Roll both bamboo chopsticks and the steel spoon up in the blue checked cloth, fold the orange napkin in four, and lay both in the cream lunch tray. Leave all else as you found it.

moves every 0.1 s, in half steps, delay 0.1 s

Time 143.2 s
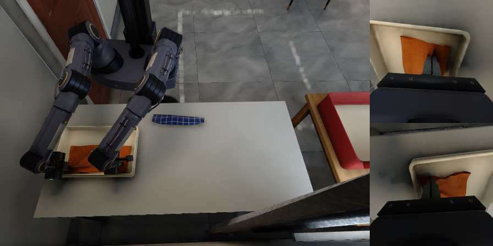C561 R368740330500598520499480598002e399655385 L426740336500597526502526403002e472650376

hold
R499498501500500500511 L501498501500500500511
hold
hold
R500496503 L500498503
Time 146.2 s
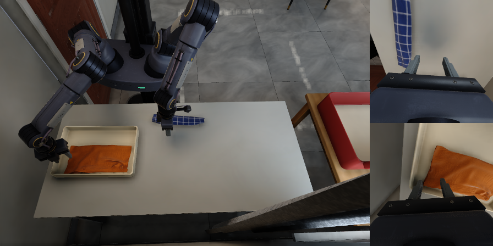C561 R368725336498600499593503536046e417640394 L487718373500600497502497400059e515601414

R501498514501548496500 L584490568506500500500
R498498511500540497500 L570490557
R498498509499528499500 L552492541
R497498506500516500500 L528496523
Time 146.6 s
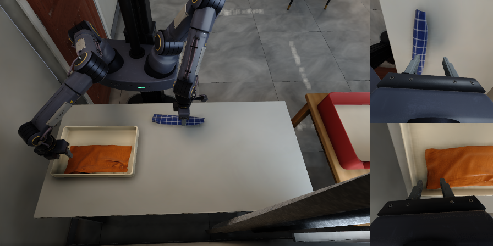C561 R369725338500600500600500508046e418641394 L502717384499600500503500400059e521596429

hold
L499498501
hold
hold
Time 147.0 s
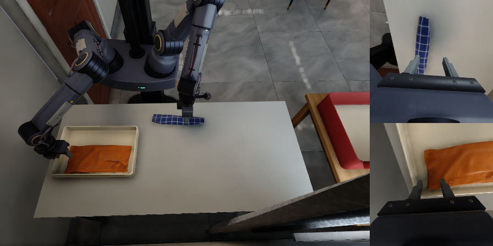C561 R368725338500600500600500501046e418641394 L506716387500600500503500400059e522595432

hold
R500516500500500497495
R501536496500500494500
R500552494500500494500
R500554494500500494500
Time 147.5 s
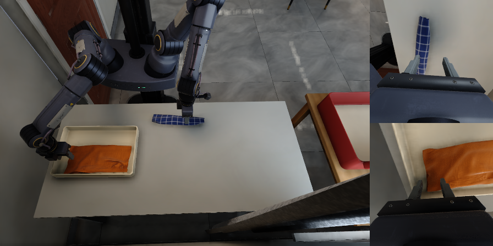C561 R369730338502600500600498501045e417643393 L506716386500600500503500400059e522595432

R500548497
R499538499
R500530500499500499500
R499526501
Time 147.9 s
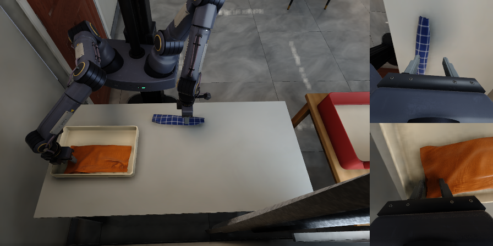C561 R369739337504600500600496501041e414648390 L506716386500600500503500400059e522595432

R499516501
hold
R499502501500500500491
hold
hold
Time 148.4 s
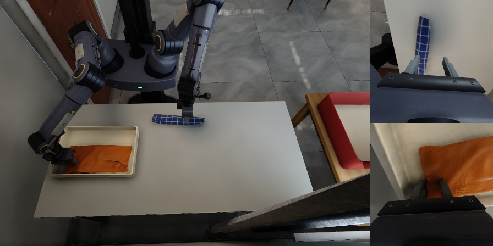C561 R369742337504600500600496501041e414650390 L506716387500600500503500400059e522595431

hold
R500502503499500499490
R501502501
R501502501500500500490
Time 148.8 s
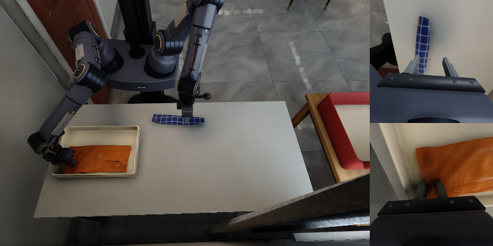C561 R369742337504600500600496501022e414650390 L506716386500600500503500400059e522595431

R501502501
R503502503500500500493
R504502504500500500493
R504504504500500500495
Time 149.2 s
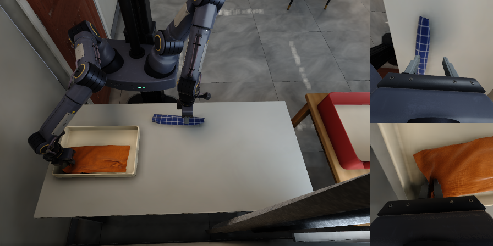C561 R369742337504600500600496501011e414650390 L506716386500600500503500400059e522595431

R503504503500500500495
R503500503500500500495
R503486503
R504472501
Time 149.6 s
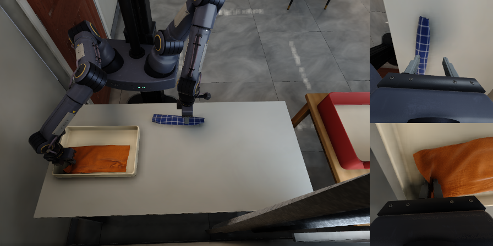C561 R370742337504600500600496501010e415650390 L506716386500600500503500400059e522595431

R501472501
hold
hold
hold
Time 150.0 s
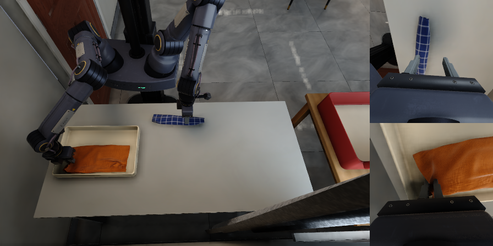C561 R371738337504600500600496501010e416648391 L506716386500600500503500400059e522595432

hold
R516480503500500503500
R534462504500500508500
R553446504499500516500
R560444505500500518500
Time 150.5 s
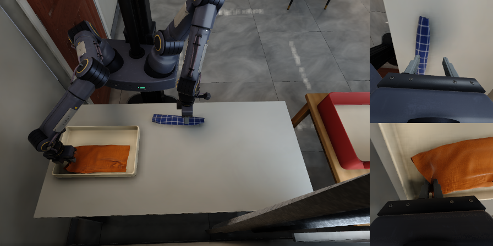C561 R374734337502600500600498501010e419646393 L505716386500600500503500400059e522595432

R564446507500500518500
R567450506500500518500
R560458505499500516500
R544470505501500511500
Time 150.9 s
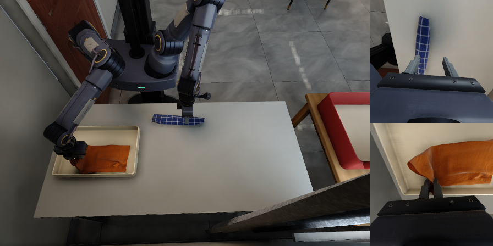C561 R387723338488599500599512501010e434644402 L506716386500600500503500400059e522595431

R523484504500500506500
hold
R499498501
hold
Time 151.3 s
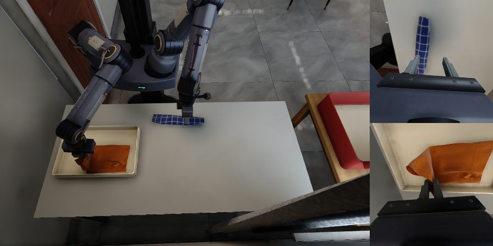C561 R394719338483598500598517501010e439644406 L506716386500600500503500400059e522595431

hold
hold
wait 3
R503500503
R521502503500500506500
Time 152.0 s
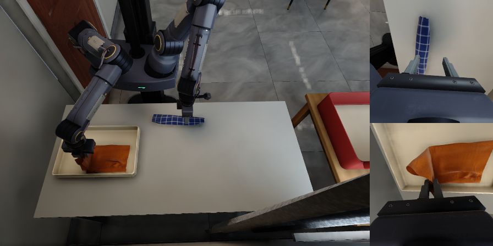C561 R394719338483598500598517501010e438644406 L506716386500600500503500400059e522595431

R544504505499500510500
R563510505499500516500
R573518506500500518500
R574530507500500521500
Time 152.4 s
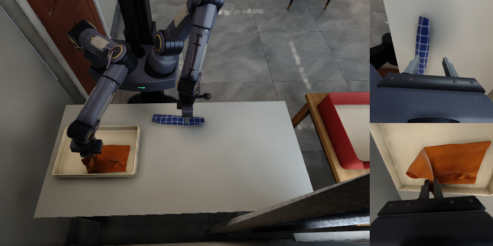C561 R401720338476597499597524501010e444647410 L506716386500600500503500400059e522595431

R567534506500500521500e535576526
R551532506499500516500e528598520
R533526503499502510500e514622515
R524524503500500506500e498632511
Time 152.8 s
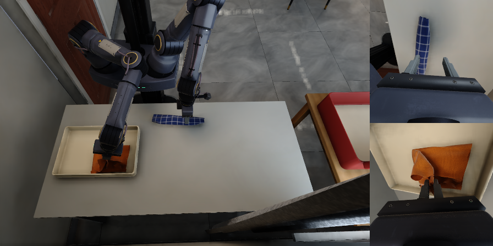C561 R416727339462593500593538501010e451663416 L506716386500600500503500400059e522595431

R522522506500496503500e492602509
R513514506e495552506
hold
hold
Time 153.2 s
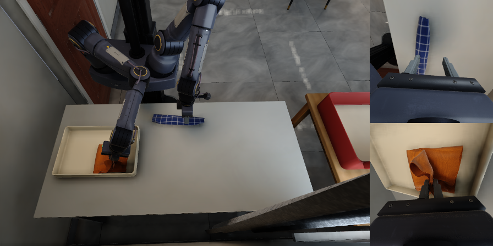C561 R420731339459591499591541502010e451683418 L506716386500600500503500400059e522595431

hold
hold
hold
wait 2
R507512501500492503500e505498507
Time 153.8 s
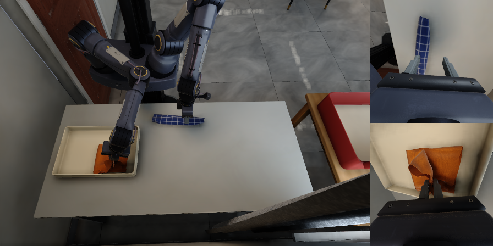C561 R420731339460592499592540502010e451683418 L506716386500600500503500400059e522595431

R517526502500486503500e509498514
R524530503500482503500e512496516
R521528503500482503510e512492516
R513516501499488501506e509488511
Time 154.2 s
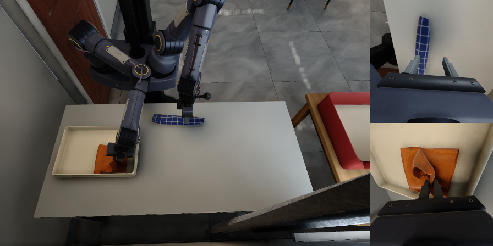C561 R424736340458591495590542511010e453682420 L506716386500600500503500400059e522595431

R504504501e504490504
hold
hold
hold
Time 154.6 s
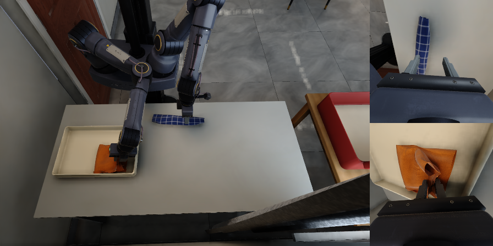C561 R425738340458590494589543514017e454681422 L506716386500600500503500400059e522595431

R501498501
R521498503501500490500e501480493
R541494502503500479500e501452487
R545470503507498466500e499424486
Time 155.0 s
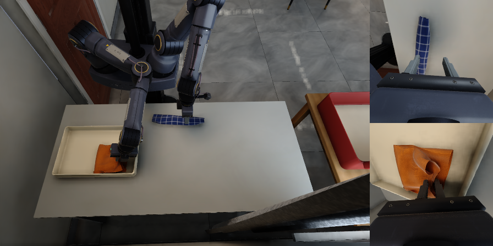C561 R428738340462592494591539514016e454679421 L506716386500600500503500400059e522595431

R537442504508494459500e496412486 Le500500500
R525416509508488459500
R515408513508484464500
R509418514507484474500
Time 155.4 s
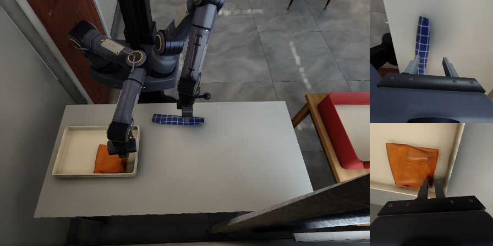C561 R435725340488599498597512521016e454662419 L506716386500600500503500400059e522595431

R505438512505486483500
R502468507502492491500
R499488504
hold
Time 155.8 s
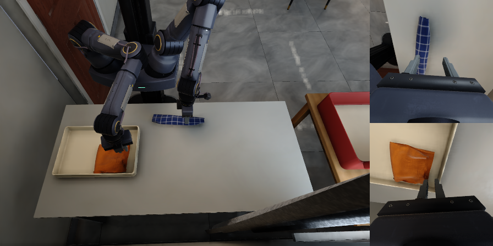C561 R436715342500600500596500529016e452651419 L506716386500600500503500400059e522595431

hold
B500501505
B500504519
B500507536
B500508546
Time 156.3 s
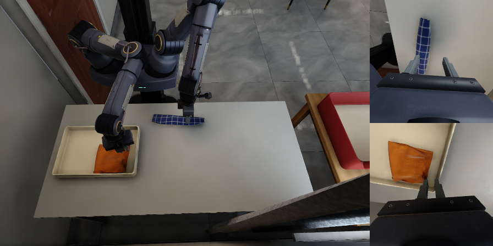C561 R439715342500600500595500531016e454651419 L508716388500600500505500400059e523595433

B501508543
B501505527
hold
hold
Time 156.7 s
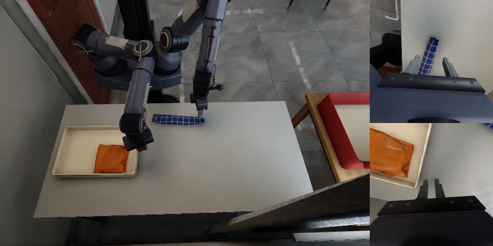C561 R458715343499600500591501541016e463651421 L521716396500600500516500401059e531595443

hold
hold
hold
hold
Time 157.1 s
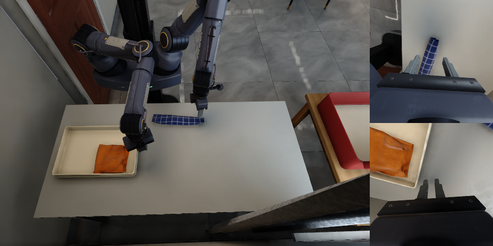C561 R458715343499600500591500541016e463651421 L520716396500600500516500401059e531595443

R496498502e494482497
Re490468496
R498500509500496500540e493468502 L503504500500504500500
R500504527500486500540e505480521 L514522496500516500500
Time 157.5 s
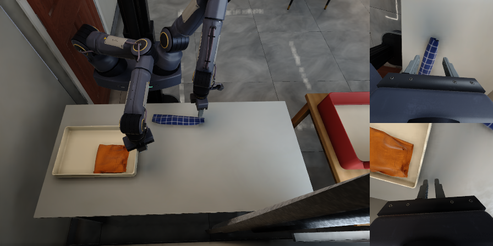C561 R458715343500600500591500541016e462648421 L521716396500600500516500401059e530595443

R503506548500472500540e514478542 L528536493500526500500
R504510571500460500540e519476560 L531540493500530500500
R503512583500454500540 L524532494499524499500
R502514591500450500500 L510516498
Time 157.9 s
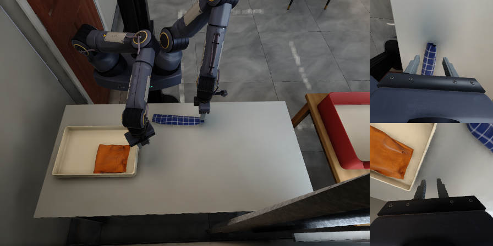C561 R458716351500600500582500557035e464643428 L525723394499600500501500400059e535599438

R503516592500448500500 L503504500499504499500
R505516590500450500500 L499498501
R503514589500450500500
R503514589500450500500
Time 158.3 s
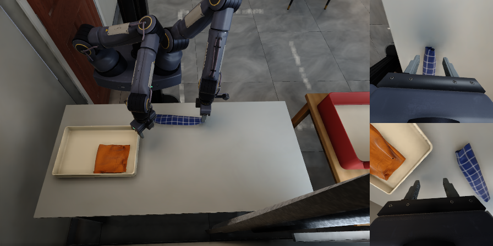C561 R460720370500600499557501582060e468639445 L527725394500600499495499400059e536601437

R503514589503448500500e503488575
R503514586501450501500
R503514578500456500500
R502512564500464500500
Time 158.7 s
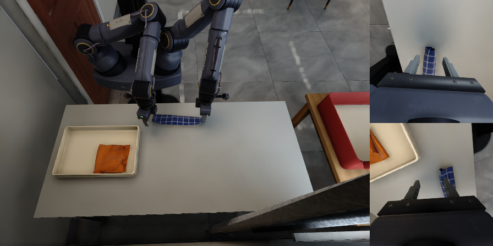C561 R461723388500600500524500597060e469636461 L527725394500600499495499400059e536601436

R501506544500476500500
hold
hold
hold
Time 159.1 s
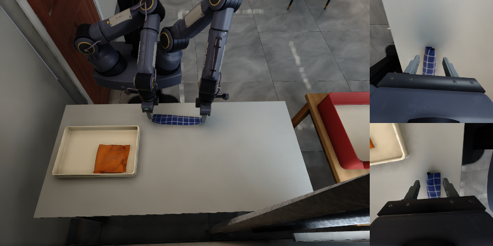C561 R462725397500600499505501600060e467634469 L527725394500600499495499400059e536601436

hold
hold
L497496500
hold
hold
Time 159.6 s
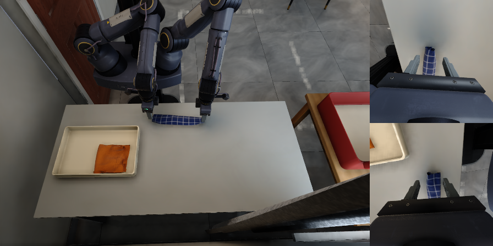C561 R462725397500600500506500600060e467634469 L527725394500600500495500400059e536601436

hold
hold
Le519512509
L497500503e533520517
Le539524519
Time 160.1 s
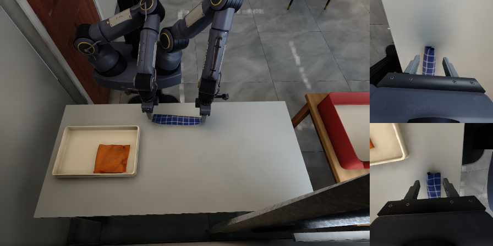C561 R462725397500600500506500600060e467634469 L527725394500600499495499400059e537601437

Le536524519
Le536526519
Le539530519
Le541534521
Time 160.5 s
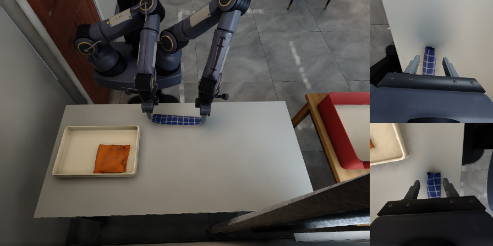C561 R462725397500600500506500600060e467634469 L527725394500600500495500400059e545606441

Le542538522
Le544544523
Le545548522
R499502501 L499500501e544554520
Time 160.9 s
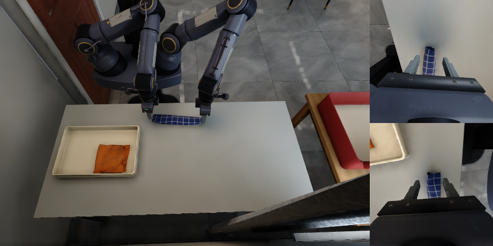C561 R462725397500600500506500600060e467634469 L527725394500600499495499400059e554613446

R503520503 L499518501e536552505
R507542504 L499542501500502500500e526548486
R510558504 L499558501e521546473
R509564505e512528481 L499562501e518548471
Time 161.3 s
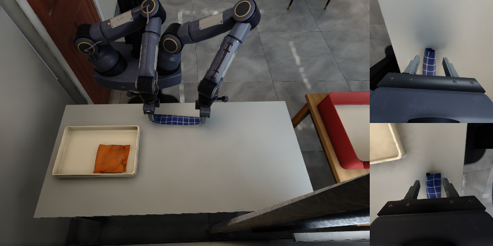C561 R463731398500600500506500600060e468636468 L527731394500600500494500400059e561624447

R504558504e504510471 L499556501e516544474
R501546501e500496467 L497546503e512540481
R499526501e499494477 L497528503e512536495
Le516536509
